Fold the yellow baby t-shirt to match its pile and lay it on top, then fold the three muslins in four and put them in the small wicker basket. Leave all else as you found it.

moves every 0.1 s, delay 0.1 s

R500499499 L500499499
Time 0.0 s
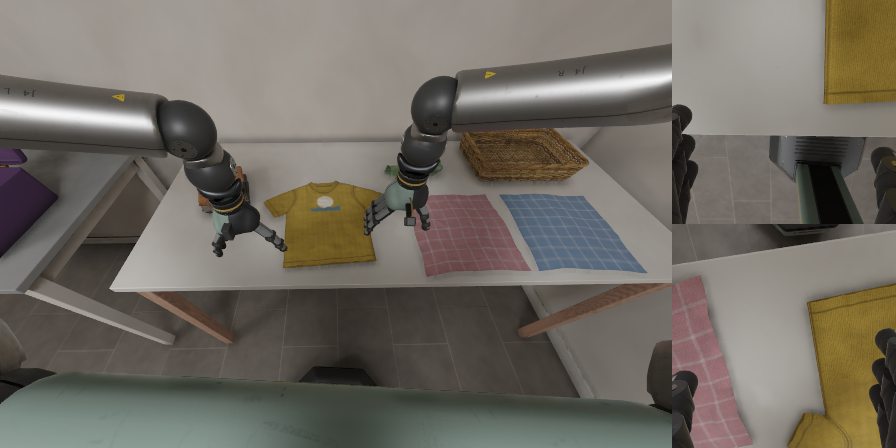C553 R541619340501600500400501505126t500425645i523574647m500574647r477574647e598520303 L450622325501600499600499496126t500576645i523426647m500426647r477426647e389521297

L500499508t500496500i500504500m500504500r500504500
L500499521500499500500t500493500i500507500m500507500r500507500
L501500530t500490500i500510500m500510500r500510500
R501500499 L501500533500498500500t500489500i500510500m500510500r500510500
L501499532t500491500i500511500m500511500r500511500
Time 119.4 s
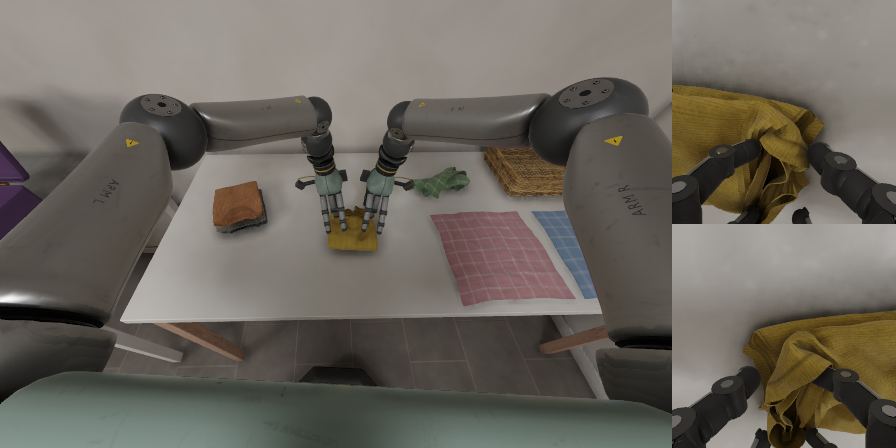C553 R527641373478597493500492400034t500473645i523602629m500525646r477601630e576538315 L502641373522597492500508600034t500527645i523398629m500475646r477398630e441546322

R500499502504500500500 L499499502504500500500
R500500505503500500500 L499499505503500500500
R501500510503500500500 L500500509502500500500
R500501512 L500501511502500500500
R500500512502500500500 L499501512502500500500
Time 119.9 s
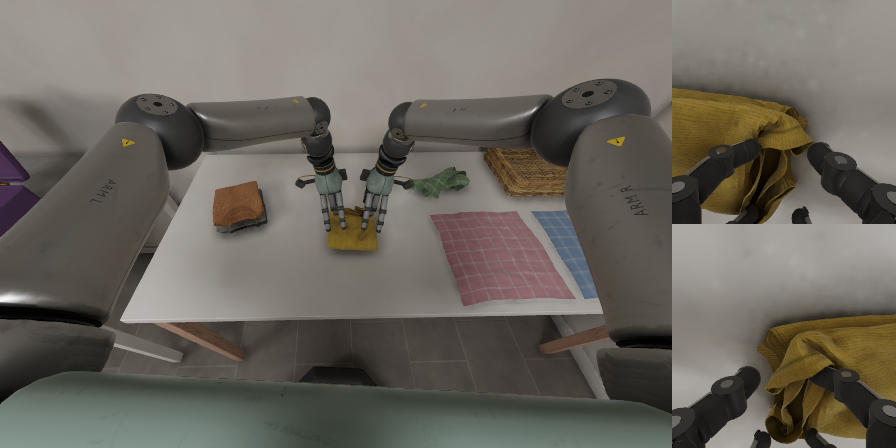C553 R527641376477597498500498400034t500473645i523602629m500525646r477603629e577539315 L502641377522598498500503600035t500527645i523397629m500475646r477398629e441546323

R500500511503501500500 L499500512503500500500
R500500511503501500500 L500499511503500500500
R500500511503500500500 L499499511503500500500
R500498511 L499498510
R501487507502500500500 L498487507502500500500
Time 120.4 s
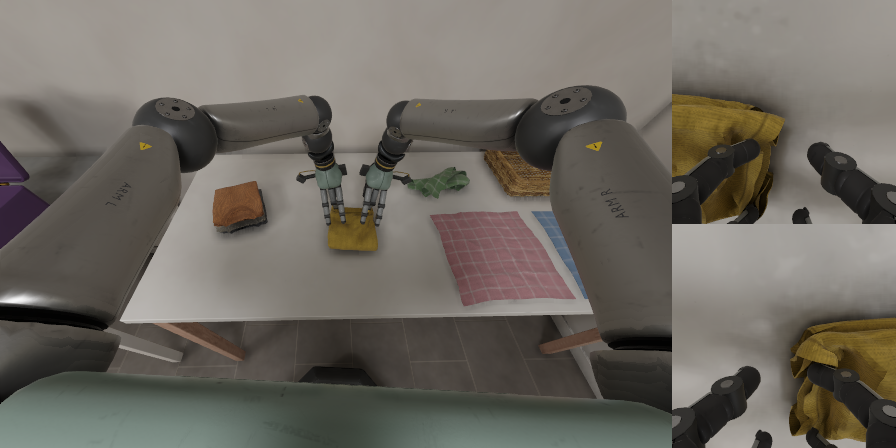C553 R527642383477597503499502400034t500473645i523602629m500525646r477603629e573541316 L502642384522598502500498600035t500527645i523397629m500474646r477397629e445547322

R502474503 L498475503
R504467501502500500500 L496467501502500500500
R505470498t500498500m500502500 L497469497t500502500m500498500
R512478489500500497500t500497500m500503500 L498477487500500503500t500506500m500495500
R520487479499500495500 L500486476499499506500t500508500m500493500
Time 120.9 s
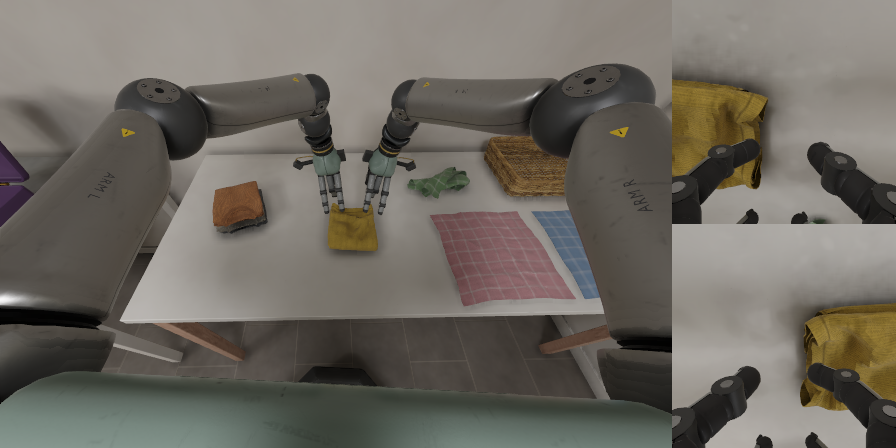C553 R529630386477597505500505400035t500473645i523602629m500525646r477603629e575534315 L501629387522597505500495600035t500527645i523397629m500474646r477397629e444540322

R525491474499500494500 L502490470498499507500
R526491473498500494500 L502489468498500508500t500504500
R525491473498500494500 L501489469498500508500
R525492473498501494500 L501489469498500507500e507485497
R525492473498501494500 L501489470498500507500e509480495
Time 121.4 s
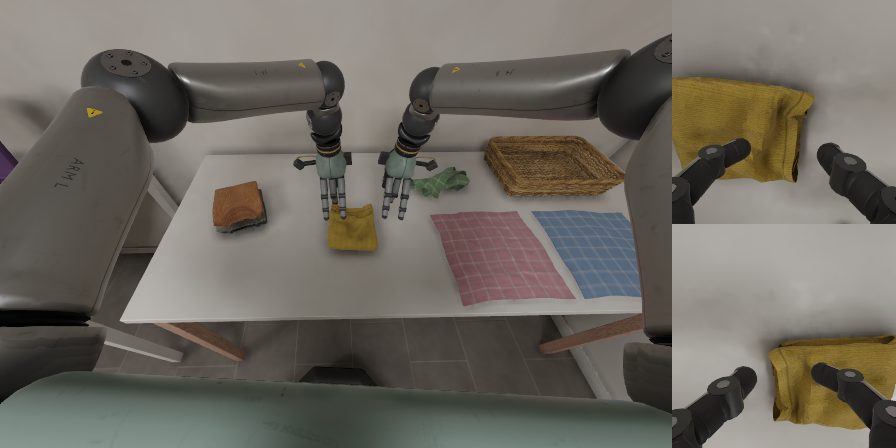C553 R541624374487599503500503400040t500470645i523602629m500528646r477603629e586525310 L501623372509600502500498600049t500534645i523397629m500468646r477397629e441533321

R524491474498500494500 L500490472498500507500e511481495
R524491474498500493500 L500494481499500505500
R523492475499500494500
R513495485499500496500
R503498495
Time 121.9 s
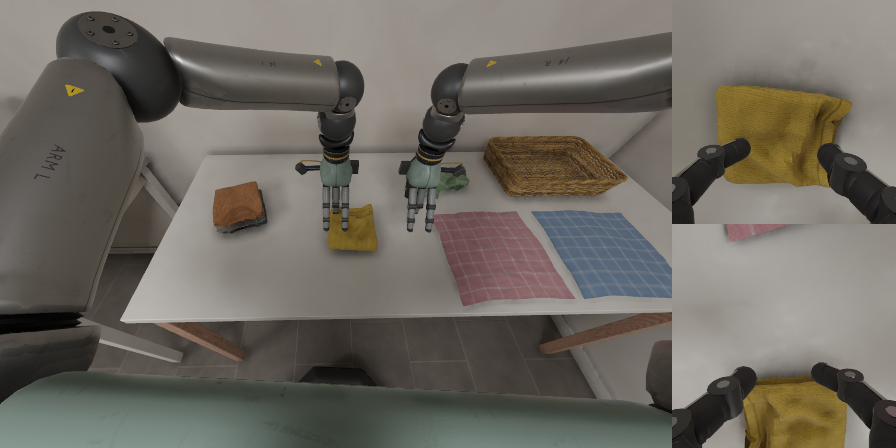C553 R555620360499600501499501400040t500470645i523602629m500528646r477603629e596518303 L501620361500600500500500600049t500534645i523397629m500467646r477397629e444525319

hold
hold
hold
hold
R500498498
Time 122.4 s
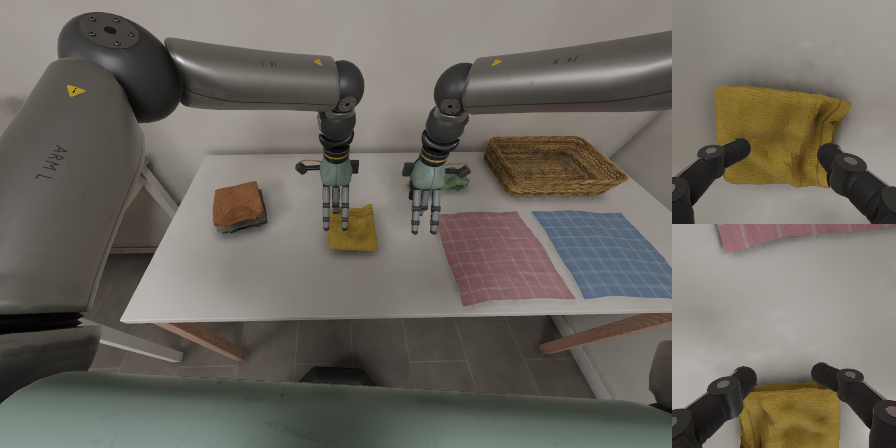C553 R556620359500600500499500400040t500470645i523602629m500528646r477603629e596517302 L501620361500600500500500600049t500534645i523397629m500467646r477397629e444525319

hold
R499498499 L499498499
hold
L499499498
hold
